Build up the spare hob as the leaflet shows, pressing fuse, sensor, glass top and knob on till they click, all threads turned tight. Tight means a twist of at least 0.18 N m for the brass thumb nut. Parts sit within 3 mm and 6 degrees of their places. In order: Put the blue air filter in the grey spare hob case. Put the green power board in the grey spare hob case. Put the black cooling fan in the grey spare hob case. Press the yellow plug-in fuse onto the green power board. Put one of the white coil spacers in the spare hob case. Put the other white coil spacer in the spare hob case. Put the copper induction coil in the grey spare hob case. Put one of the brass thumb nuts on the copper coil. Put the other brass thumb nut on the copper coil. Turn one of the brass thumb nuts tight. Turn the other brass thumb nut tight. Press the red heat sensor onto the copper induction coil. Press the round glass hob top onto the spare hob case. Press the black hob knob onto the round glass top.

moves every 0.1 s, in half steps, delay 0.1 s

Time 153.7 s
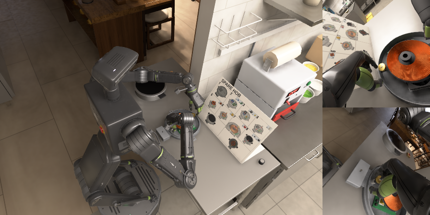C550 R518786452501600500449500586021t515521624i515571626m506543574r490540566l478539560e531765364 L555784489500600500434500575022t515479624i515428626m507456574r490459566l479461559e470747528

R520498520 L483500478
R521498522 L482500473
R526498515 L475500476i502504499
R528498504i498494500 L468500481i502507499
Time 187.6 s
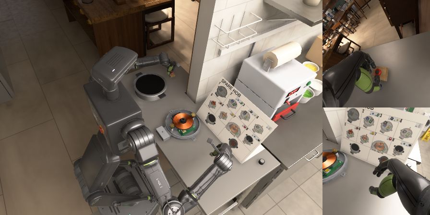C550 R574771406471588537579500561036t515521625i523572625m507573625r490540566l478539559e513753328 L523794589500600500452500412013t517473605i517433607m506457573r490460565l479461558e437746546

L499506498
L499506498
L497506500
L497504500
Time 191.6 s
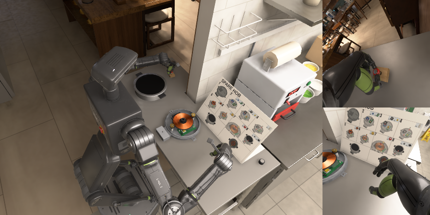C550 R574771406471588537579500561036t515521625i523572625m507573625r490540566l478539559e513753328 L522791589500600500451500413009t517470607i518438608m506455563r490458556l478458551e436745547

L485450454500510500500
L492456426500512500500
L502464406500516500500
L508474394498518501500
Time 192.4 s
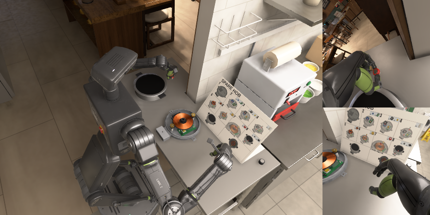C550 R574771406471588537579500561036t515521625i523572625m507573625r490540566l478539559e513753328 L524777553500600500432500426009t517470607i518438608m506455563r490458556l478458551e432745547

L514486392499524498500
L514488395500524500500
L515488396500522500500
L515490394498524501500
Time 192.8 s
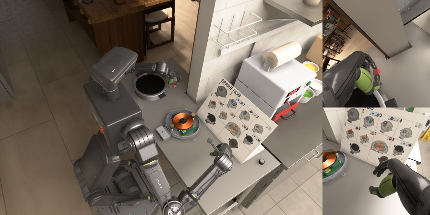C550 R574771406471588537579500561036t515521625i523572625m507573625r490540566l478539559e513753328 L527775530501600500421501439009t517470607i518438608m506455563r490458556l478458551e439749544

L515492394498524501500e547510480
L515494394500522500500
L515494396499522498500
L515496394497522500500
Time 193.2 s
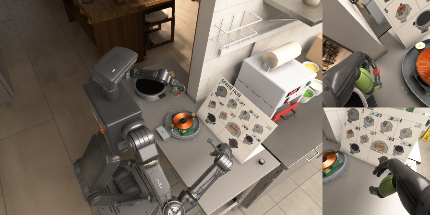C550 R574771406471588537579500561036t515521625i523572625m507573625r490540566l478539559e513753328 L531774507501600500411500454009t517470607i518438608m506455563r490458556l478458551e450752538

L515500396498520501500
L516504398500518500500
L515508404499516498500e552510456
L513510413499512498500
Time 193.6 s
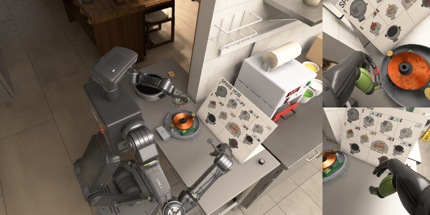C550 R574771406471588537579500561036t515521625i523572625m507573625r490540566l478539559e513753328 L535775485500600499406500466009t517470607i518438608m506455563r490458556l478458551e461755528

L511516427499510498500
L507524445500508500500
L504528462500506500500
L500518480
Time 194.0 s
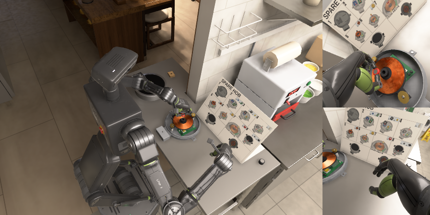C550 R574771406471588537579500561036t515521625i523572625m507573625r490540566l478539559e513753328 L537780472500600500404500472009t517470607i518438608m506455563r490458556l478458551e467758521

L498506494
hold
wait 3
L497498502
hold
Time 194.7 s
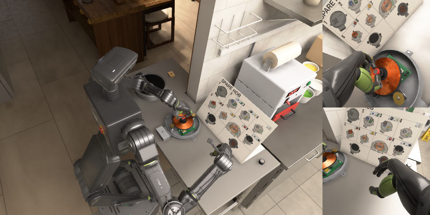C550 R574771406471588537579500561036t515521625i523572625m507573625r490540566l478539559e513753328 L537781471500600499404500472009t517470607i518438608m506455563r490458556l478458551e466758521

hold
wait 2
L498502501
L498506501
L498508501
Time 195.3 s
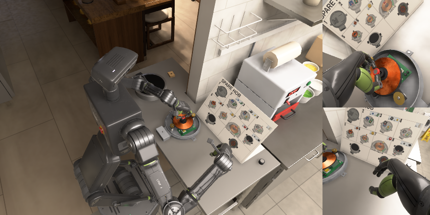C550 R574771406471588537579500561036t515521625i523572625m507573625r490540566l478539559e513753328 L537782472500600499404500472009t517470607i518438608m506455563r490458556l478458551e466759521

L497508500
L497508500
L496508501
L497510502
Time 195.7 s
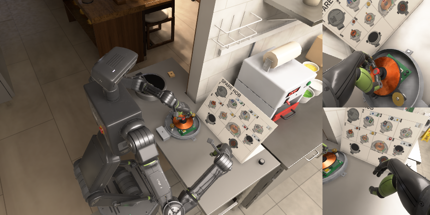C550 R574771406471588537579500561036t515521625i523572625m507573625r490540566l478539559e513753328 L537784471501600499404500472008t517470606i518438608m506455563r490458556l478458551e465759521

L497496500
hold
hold
hold
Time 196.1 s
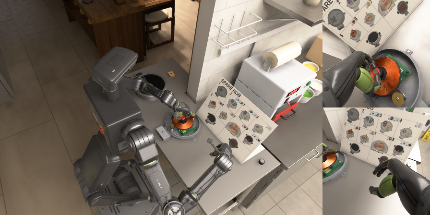C550 R574771406471588537579500561036t515521625i523572625m507573625r490540566l478539559e514753328 L537783471500600499404500472008t517469606i518438608m506455563r490458556l478458551e466759521

L497498502
hold
hold
hold
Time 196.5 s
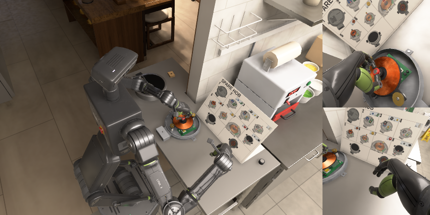C550 R574771406471588537579500561036t515521625i523572625m507573625r490540566l478539559e513753328 L537784472500600499404500472008t517469606i518438608m506455563r490458556l478458551e465759521

L497490500
L497484500
hold
hold
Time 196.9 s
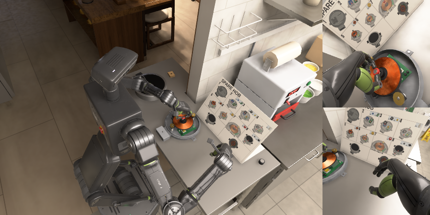C550 R574771406471588537579500561036t515521625i523572625m507573625r490540566l478539559e513753328 L537782471500600499404500472008t517469606i518438608m506455563r490458556l478458551e466759521

hold
L497498502502500499500
L498498501502500496500
L497498500504500495500
L497500500504500495500
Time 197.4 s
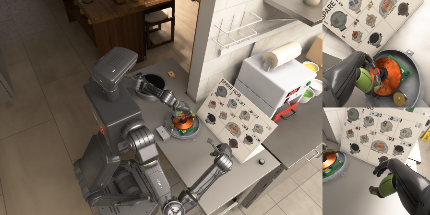C550 R574771406471588537579500561036t515521625i523572625m507573625r490540566l478539559e513753328 L537782472503600501404503472008t517469606i518438608m506455563r490458556l478458551e466759521

L497502500505500496500
L498504501
L498506501
L498508501
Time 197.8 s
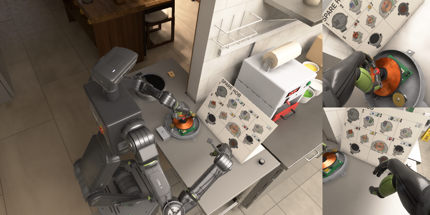C550 R574771406471588537579500561036t515521625i523572625m507573625r490540566l478539559e513753328 L538783472504600503404505472008t517469606i518438608m506455563r490458556l478458551e466759520

L497508500
L496508501t501498499r500499499
L496508501
L496508501
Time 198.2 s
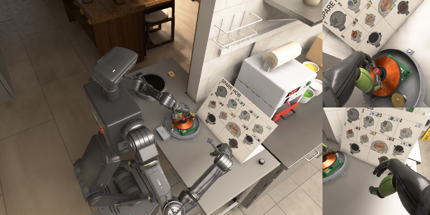C550 R574771406471588537579500561036t515521625i523572625m507573625r490540566l478539559e513753328 L538785472504600503404505472008t518469606i518438608m506455563r490457556l478458550e465760520

L497504500
hold
hold
hold
L497500500
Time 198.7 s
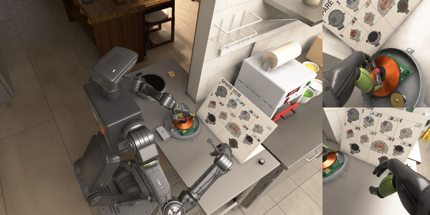C550 R574771406471588537579500561036t515521625i523572625m507573625r490540566l478539559e513753328 L538786472504600503404504472008t518469606i518437608m506455563r490457556l478458550e465760520

L497502500
L496504501
hold
L498498501
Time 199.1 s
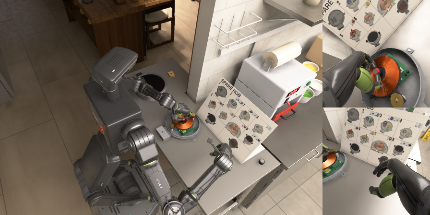C550 R574771406471588537579500561036t515521625i523572625m507573625r490540566l478539559e513753328 L538786472504600503404505472008t518469606i518437608m506455563r490457556l478458550e464761520

L497498500
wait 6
Lt500499500i500502499
L496498501t500501500i500499500
Lt500503501i500497500
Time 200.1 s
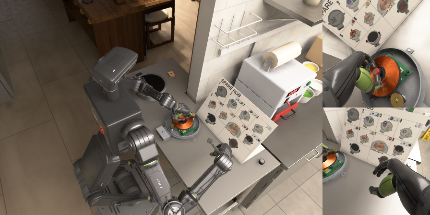C550 R574771406471588537579500561036t515521625i523572625m507573625r490540566l478539559e513753328 L538786472504600503404505472009t518470606i518436608m506455563r490457556l478458550e464760520

Lt500505500i500496500
hold
L498498501499500498500
Lt499501500i499498500m500501505r500502504l500502504
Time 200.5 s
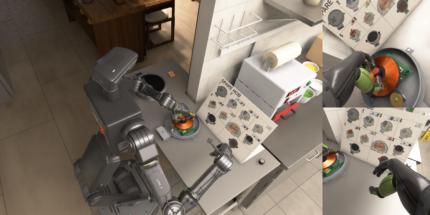C550 R574771406471588537579500561036t515521625i523572625m507573625r490540566l478539559e513753328 L537786472504600503404505472016t518474606i518433608m506455563r490457556l478458550e464761520

Lm500500506r500501503l500501503
L497496500m500500506r500502507l501502506
Lm500500505r500501504l501501503
L497488500m500501505l500500502
